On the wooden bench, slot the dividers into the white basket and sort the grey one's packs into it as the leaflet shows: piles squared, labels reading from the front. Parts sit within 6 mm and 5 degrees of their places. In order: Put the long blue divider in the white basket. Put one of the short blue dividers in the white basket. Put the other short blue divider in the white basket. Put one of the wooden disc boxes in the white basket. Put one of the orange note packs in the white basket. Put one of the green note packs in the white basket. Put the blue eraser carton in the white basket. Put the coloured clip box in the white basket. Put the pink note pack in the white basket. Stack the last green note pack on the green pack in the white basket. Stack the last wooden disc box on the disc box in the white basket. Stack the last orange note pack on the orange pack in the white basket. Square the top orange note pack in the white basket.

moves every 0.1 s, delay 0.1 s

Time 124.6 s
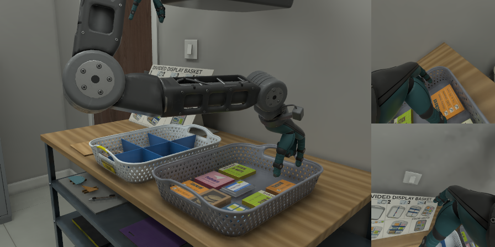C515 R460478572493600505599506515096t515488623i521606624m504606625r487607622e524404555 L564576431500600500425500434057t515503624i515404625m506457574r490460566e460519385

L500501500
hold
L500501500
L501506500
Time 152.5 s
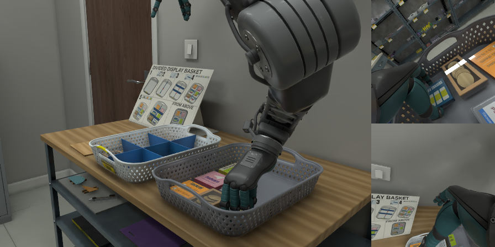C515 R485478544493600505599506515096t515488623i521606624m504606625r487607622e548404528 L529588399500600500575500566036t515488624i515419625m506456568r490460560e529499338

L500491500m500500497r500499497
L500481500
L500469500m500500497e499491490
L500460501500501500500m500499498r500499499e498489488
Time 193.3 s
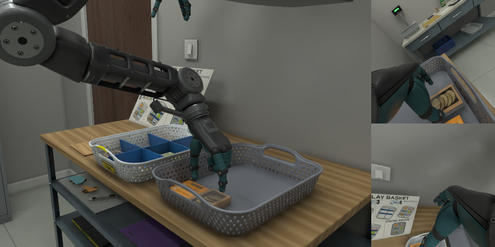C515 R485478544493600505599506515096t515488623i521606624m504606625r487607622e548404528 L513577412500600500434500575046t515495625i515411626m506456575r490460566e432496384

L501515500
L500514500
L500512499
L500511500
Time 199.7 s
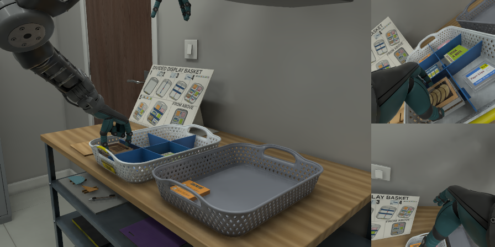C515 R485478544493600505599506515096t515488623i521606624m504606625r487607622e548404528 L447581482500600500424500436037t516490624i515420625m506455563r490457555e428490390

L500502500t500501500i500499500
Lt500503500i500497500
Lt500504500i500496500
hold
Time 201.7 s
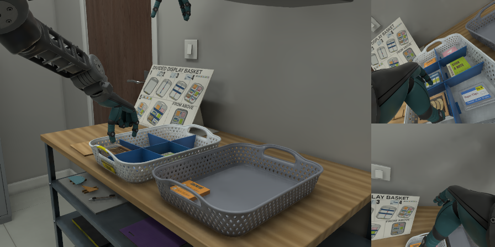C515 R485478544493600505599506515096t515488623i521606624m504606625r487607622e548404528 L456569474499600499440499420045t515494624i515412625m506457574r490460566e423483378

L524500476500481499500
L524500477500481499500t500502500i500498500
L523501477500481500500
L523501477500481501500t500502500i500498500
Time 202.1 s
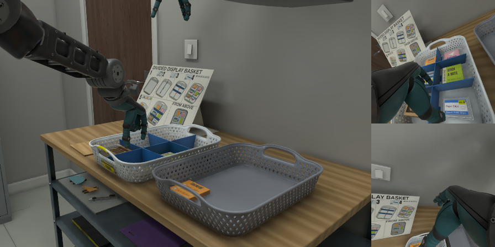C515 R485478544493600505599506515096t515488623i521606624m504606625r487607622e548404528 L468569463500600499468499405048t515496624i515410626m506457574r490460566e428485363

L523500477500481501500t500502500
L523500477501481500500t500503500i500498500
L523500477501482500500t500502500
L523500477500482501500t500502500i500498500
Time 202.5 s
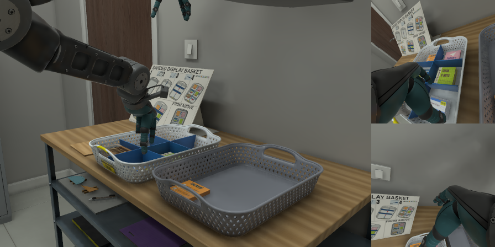C515 R485478544493600505599506515096t515488623i521606624m504606625r487607622e548404528 L476569454501600500492500400051t515499624i515408626m506457574r490460566e434489354

L523500478500481501500
L524501478500481500500t500502500i500498500
L524501476500481500500
L523500477500481501500t500502500i500498500
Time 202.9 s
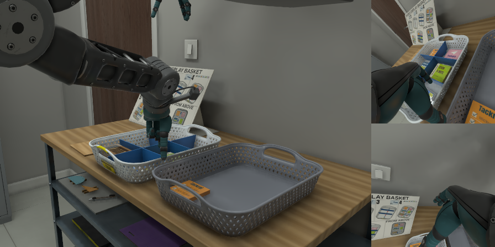C515 R485478544493600505599506515096t515488623i521606624m504606625r487607622e548404528 L488569443501600500523500403055t515501624i515405626m506457574r490460566e448495343

L523500477500482501500
L524500477500482501500t500502500i500499500
L524501476500482500500i500499500
L524504477500482500500i500499500
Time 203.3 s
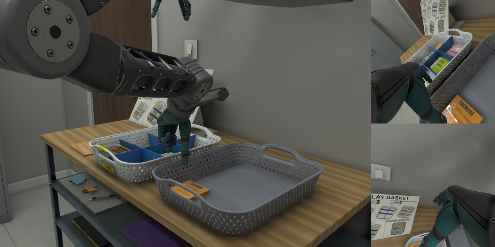C515 R485478544493600505599506515096t515488623i521606624m504606625r487607622e548404528 L498569434501600500548500412058t515503624i515404625m506457574r490460566e460499337

L521510479500483501500t500501500
L518516482500486501500
L511519488500491500500e515506500
L504519495500496500500
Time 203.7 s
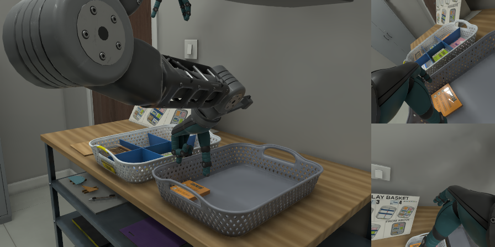C515 R485478544493600505599506515096t515488623i521606624m504606625r487607622e548404528 L505573427500600500564500423059t515504624i515403625m506457574r490460566e470501334

L501512499
L501504500
hold
hold
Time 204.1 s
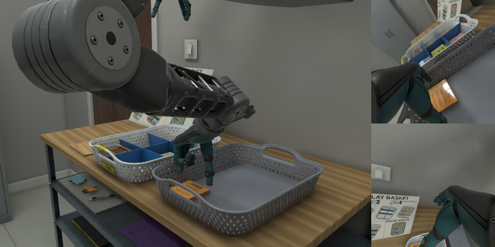C515 R485478544493600505599506515096t515488623i521606624m504606625r487607622e548404528 L506578426500600500566500425059t515504624i515403625m506457574r490460566e472502334

L499508500
L498515500
L498517501
L499515501
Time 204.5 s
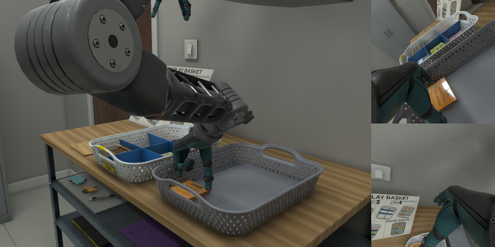C515 R485478544493600505599506515096t515488623i521606624m504606625r487607622e548404528 L505582426500600500566500425059t515504624i515403625m506457574r490460566e472503335

L500513500
L500510499
L501506498
L503502496
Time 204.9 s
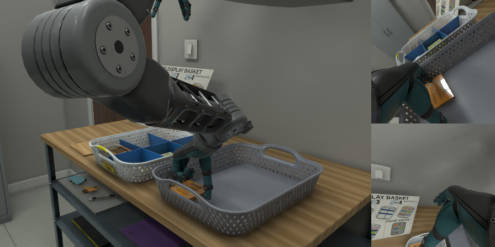C515 R485478544493600505599506515096t515488623i521606624m504606625r487607622e548404528 L505587426500600500566500425059t515504624i515402625m506457574r490460566e473504336

L506502493
L507501491
L505498493
L502496498i501503501
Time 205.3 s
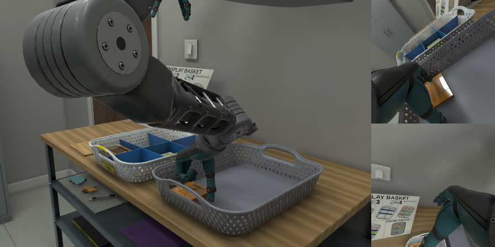C515 R485478544493600505599506515096t515488623i521606624m504606625r487607622e548404528 L508586423500600500566500425060t515504624i515401625m506457574r490460566e474503335

L495496507
L490497512
L492498510
hold
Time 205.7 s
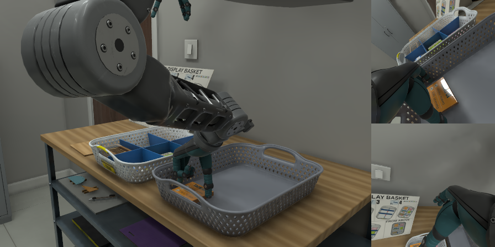C515 R485478544493600505599506515096t515488623i521606624m504606625r487607622e548404528 L505585427500600500566500425059t515504624i515403626m506457574r490460566e473504336

hold
hold
L499501500t500498500i500499500
L499502500500499500500
L499504500t500494501i500504501m500500499r500500499
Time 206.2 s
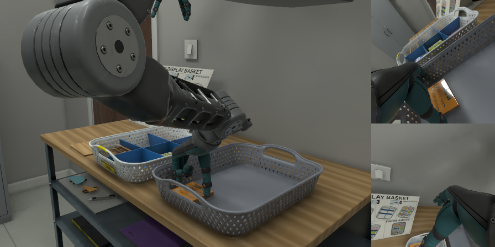C515 R485478544493600505599506515096t515488623i521606624m504606625r487607622e548404528 L505585427500600500566500425058t515503624i515402626m506457574r490460566e473504336

L499506500t499500500i500502500m500499500r499500500
L499508500t500496500i500503500m500500499r500500499e498502504
L499509500t500493501i500505501m500500497r500500498
L500506500t500502500i499499499m500500501r500500501
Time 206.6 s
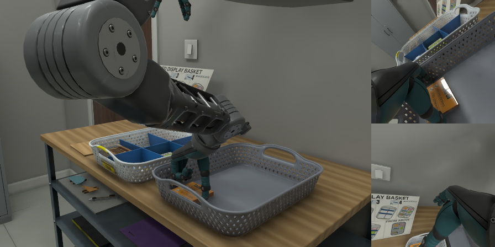C515 R485478544493600505599506515096t515488623i521606624m504606625r487607622e548404528 L504588427500600500566500425053t515499625i516406626m506456574r490460565e473505337

Lr500500501
Lt500505499i499497499m500500502
Lt500496500i500502500
Lt501488501i501509502m500500497r500500497
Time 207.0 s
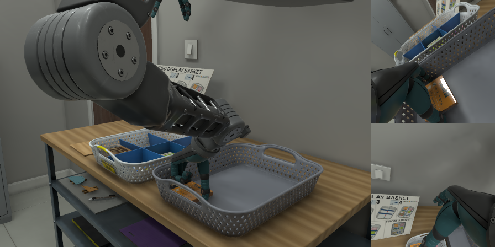C515 R485478544493600505599506515096t515488623i521606624m504606625r487607622e548404528 L504589427500600500566500425056t515502625i515405626m506456574r490460566e473505337

Lt501483501i501514502
Li501514501m500500497r500500497
Lm500500497r500500497
Lm500500497
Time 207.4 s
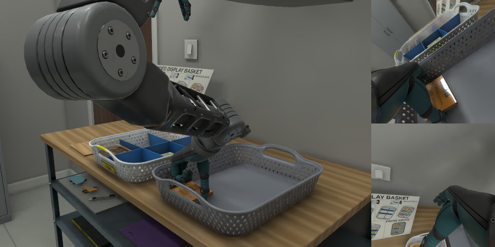C515 R485478544493600505599506515096t515488623i521606624m504606625r487607622e548404528 L504589427500600500566500425049t515497625i515408626m506456571r490460563e473505337

Lt500487500m500500497r500500497
Lm500500497r500499497
hold
L500496500m500500497r500499498
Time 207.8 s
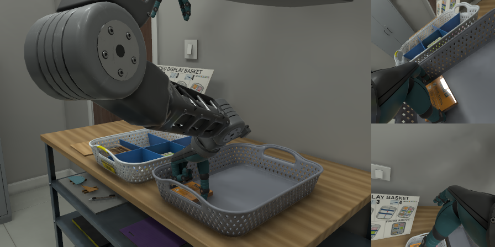C515 R485478544493600505599506515096t515488623i521606624m504606625r487607622e548404528 L504589427500600500566500425049t515497625i515408626m506456567r490459559e473505337

L500487500
L500474500m500500497r500499498
L501462500
L500458508
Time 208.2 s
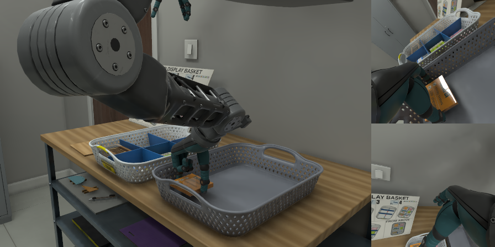C515 R485478544493600505599506515096t515488623i521606624m504606625r487607622e548404528 L504581427500600500566500425049t515497625i515408626m506456564r490458557e472503336

L496462522t501487500m500499499r500499499e498505507
L494473538e503517520
L492487549e509525531
L491496555e511528538
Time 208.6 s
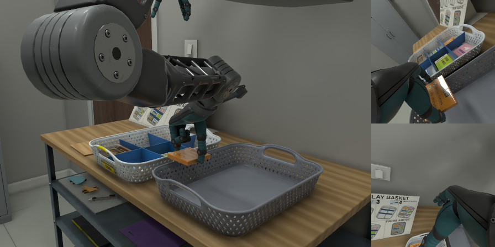C515 R485478544493600505599506515096t515488623i521606624m504606625r487607622e548404528 L502567438500600500566500425050t515496625i515408626m506455563r490457555e472505338

L490500556e510527543
L490500556e509523545
L491500556500501500500
L490499557
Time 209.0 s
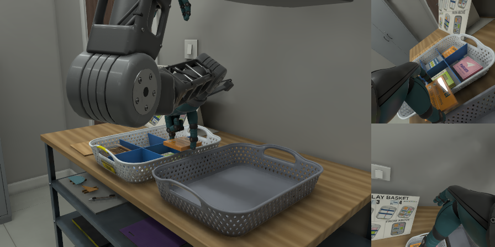C515 R485478544493600505599506515096t515488623i521606624m504606625r487607622e548404528 L497567465500600500566500425050t515496625i515408626m506455563r490457555e477518361

L490500556
L490499556
L490499555e503505550
L490499556e501502551
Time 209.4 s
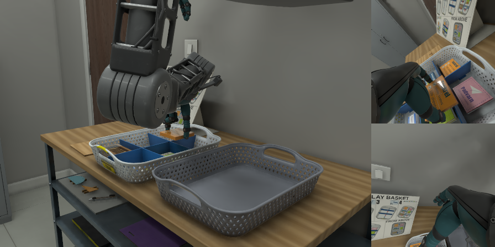C515 R485478544493600505599506515096t515488623i521606624m504606625r487607622e548404528 L493567486500600499566500425050t515496625i515408626m506455563r490457555e480522377

L489500556e502498551
L491502553
L491506548
L493511536
